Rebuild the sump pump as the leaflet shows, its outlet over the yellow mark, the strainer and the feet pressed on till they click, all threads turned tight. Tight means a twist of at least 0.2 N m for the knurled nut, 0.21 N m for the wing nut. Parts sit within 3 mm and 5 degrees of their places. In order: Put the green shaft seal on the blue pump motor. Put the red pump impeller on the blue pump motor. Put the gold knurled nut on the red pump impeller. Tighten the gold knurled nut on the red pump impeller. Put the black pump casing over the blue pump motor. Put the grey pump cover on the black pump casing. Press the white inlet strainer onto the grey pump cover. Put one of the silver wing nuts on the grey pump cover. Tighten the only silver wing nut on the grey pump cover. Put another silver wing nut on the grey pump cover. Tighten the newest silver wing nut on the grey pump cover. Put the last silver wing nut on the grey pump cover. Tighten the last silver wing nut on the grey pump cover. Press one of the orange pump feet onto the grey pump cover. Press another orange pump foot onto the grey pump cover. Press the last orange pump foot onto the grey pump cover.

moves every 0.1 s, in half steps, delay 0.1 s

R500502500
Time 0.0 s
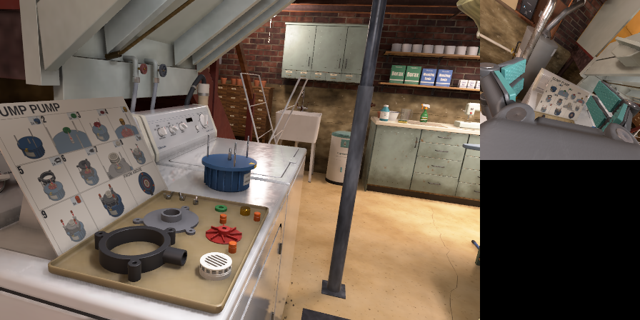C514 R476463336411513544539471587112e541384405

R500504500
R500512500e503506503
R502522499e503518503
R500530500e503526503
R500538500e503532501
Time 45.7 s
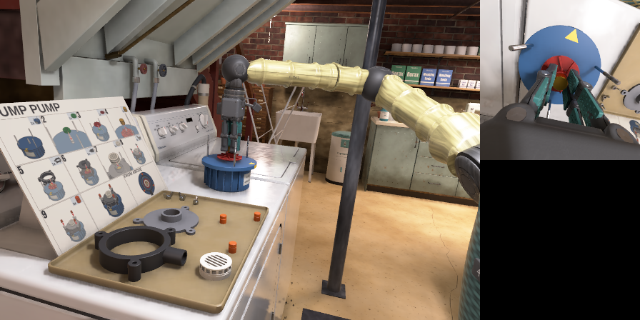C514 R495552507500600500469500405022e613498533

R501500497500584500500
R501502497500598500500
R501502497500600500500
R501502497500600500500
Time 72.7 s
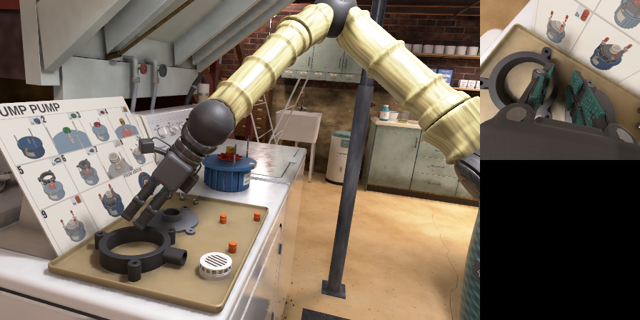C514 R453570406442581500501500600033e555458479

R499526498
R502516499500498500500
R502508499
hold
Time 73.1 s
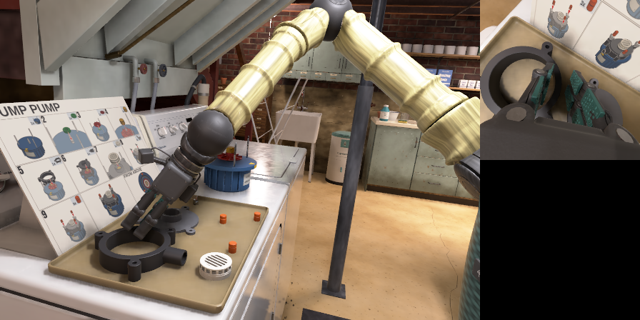C514 R453574405442582500500500600033e553459479

hold
R500502500500500500467
hold
hold
hold
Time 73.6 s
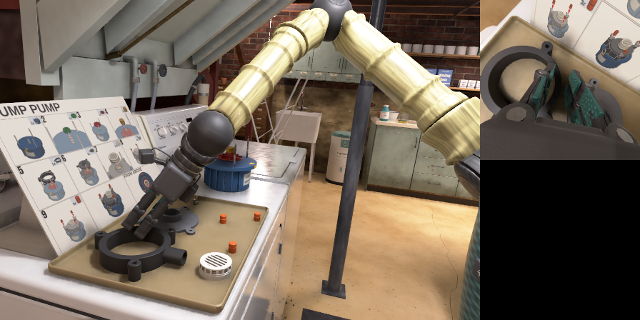C514 R453574406442582500500500600013e553459479

hold
hold
R499500498
R499484498
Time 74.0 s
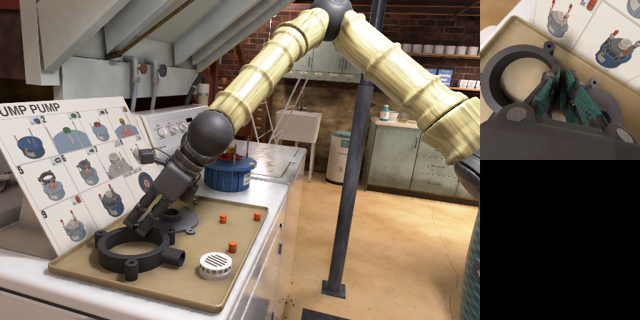C514 R453574406442582500500500600012e553459479

R502468499
R502460499
R502462499
R499478498
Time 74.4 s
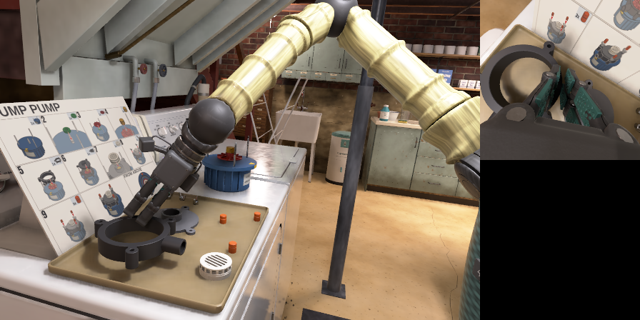C514 R453567406442582500500500600012e556457479

hold
hold
hold
R507482514
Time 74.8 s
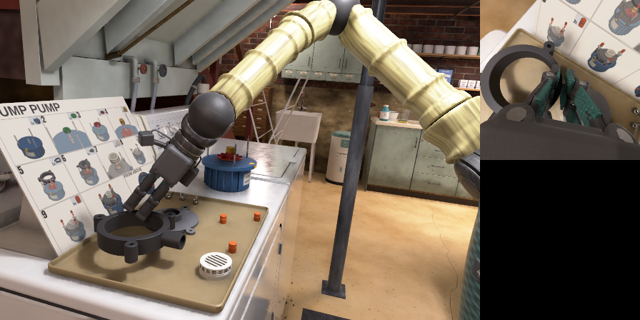C514 R453565405442582500500500600012e558455479

R513462531
R524446555
R528440575497502499500
R531436582
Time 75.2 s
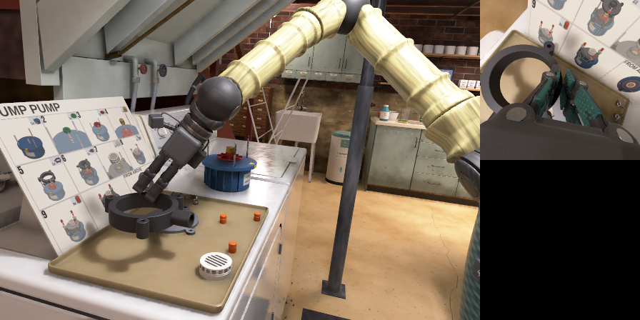C514 R456556415442581500500500600012e566453485

R531436582
R531436582
R530438585
R531444589
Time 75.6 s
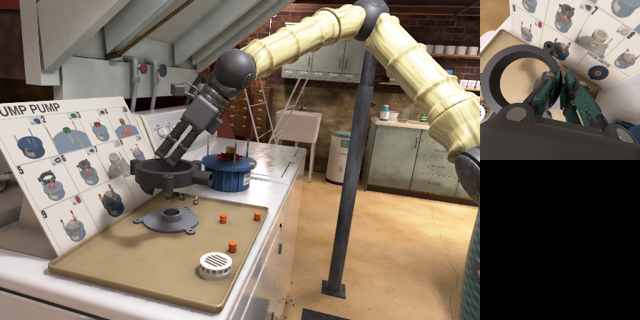C514 R464540436442582499500501600012e590456503

R533452594
R536464598500502500500
R537474599
R538486601
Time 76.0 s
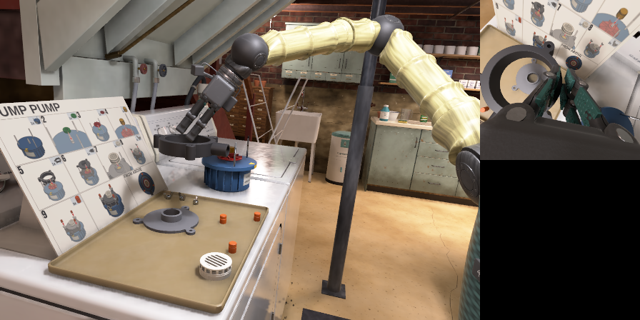C514 R471531457442582500501501600012e608466517

R536492604
R536496604
R538498601
R537498599e559584543
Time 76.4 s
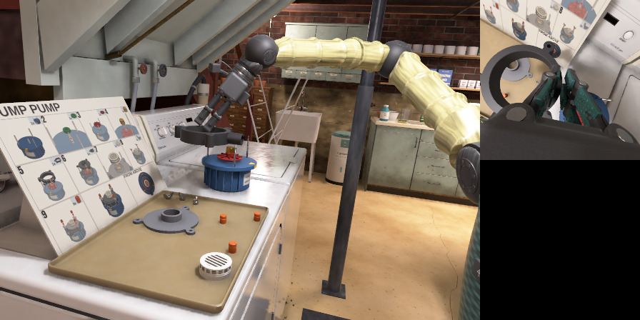C514 R478530477442582500500501600012e620478526

R537496599502504499500e549604544
R538496601e540626543
R536498602e528638537
R536498602e520632527
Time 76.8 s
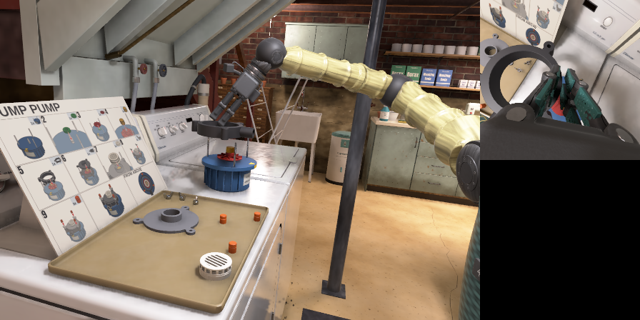C514 R487529500442581501502500600012e631502536

R536500602e519612517
R530506581e518578509
R521514554
R510518524
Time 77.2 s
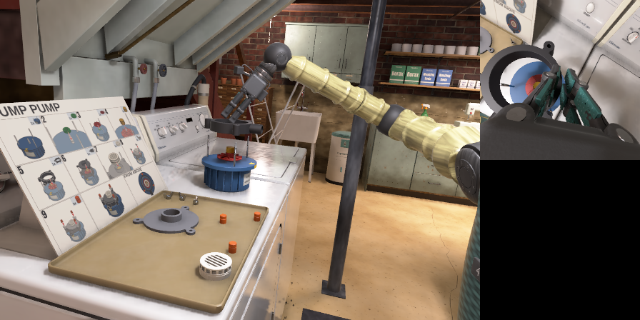C514 R494530520442581501502501600012e636527540

R503518501
R499512492
R500504489
hold
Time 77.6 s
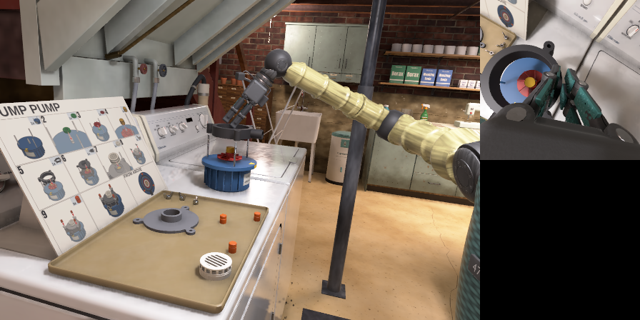C514 R494534523442582501503500600012e637531541

hold
R499498492
hold
hold
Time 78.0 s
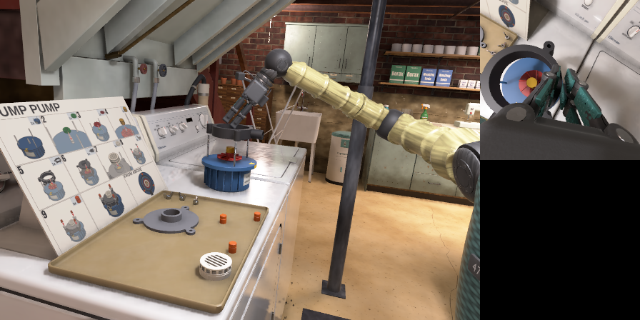C514 R494534521442582502502500600012e637530541

R501500502
hold
hold
hold
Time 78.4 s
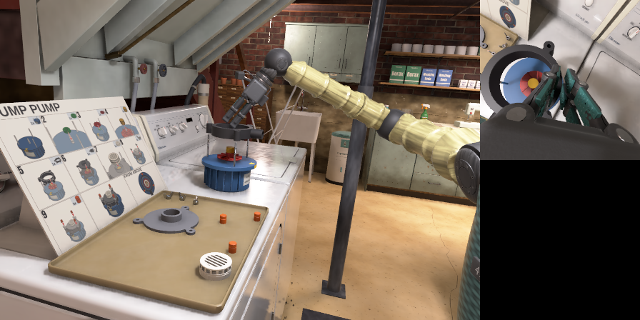C514 R494533521442582502502499600012e637531541

hold
R503504508
R503504509
R501502504
